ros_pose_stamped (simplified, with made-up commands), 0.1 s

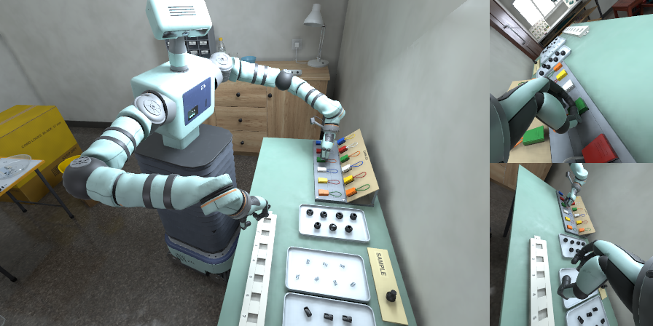R 504 -356 162, 0 0 -100, 49 87 0, 16, tips 14 20 91, 14 60 92, 6 37 63. L 586 157 26, -11 -7 -99, -27 96 -4, 0, tips 15 -31 91, 16 -43 92, 5 -37 62. Base. Camera 688 -729 688, -37 69 -62, 90 43 -6
right_pose: {position: {x: 0.5039, y: -0.3559, z: 0.1624}, orientation: {x: -0.256, y: -0.967, z: 0.000, w: 0.003}}
right_gripper: {position: 0.0160}
right_thumb: {thumb_x: 0.0136, thumb_y: 0.0196, thumb_z: 0.0907}
right_index: {index_x: 0.0143, index_y: 0.0598, index_z: 0.0915}
right_middle: {middle_x: 0.0056, middle_y: 0.0368, middle_z: 0.0625}
left_pose: {position: {x: 0.5857, y: 0.1570, z: 0.0263}, orientation: {x: 0.136, y: -0.989, z: 0.028, w: 0.057}}
left_gripper: {position: 0.0000}
left_thumb: {thumb_x: 0.0146, thumb_y: -0.0308, thumb_z: 0.0907}
left_index: {index_x: 0.0160, index_y: -0.0427, index_z: 0.0915}
left_middle: {middle_x: 0.0054, middle_y: -0.0366, middle_z: 0.0622}
base: {forward: 0.0000, left: 0.0000, turn_left: 0.000}

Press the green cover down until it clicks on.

right_pose: {position: {x: 0.5040, y: -0.3557, z: 0.1624}, orientation: {x: -0.256, y: -0.967, z: 0.000, w: 0.003}}
right_thumb: {thumb_x: 0.0136, thumb_y: 0.0194, thumb_z: 0.0908}
right_index: {index_x: 0.0144, index_y: 0.0594, index_z: 0.0914}
right_middle: {middle_x: 0.0056, middle_y: 0.0368, middle_z: 0.0627}
left_pose: {position: {x: 0.5859, y: 0.1562, z: 0.0202}, orientation: {x: 0.136, y: -0.989, z: 0.028, w: 0.057}}
left_gripper: {position: 0.0004}
left_thumb: {thumb_x: 0.0146, thumb_y: -0.0358, thumb_z: 0.0907}
left_index: {index_x: 0.0156, index_y: -0.0426, index_z: 0.0917}
left_middle: {middle_x: 0.0053, middle_y: -0.0366, middle_z: 0.0624}
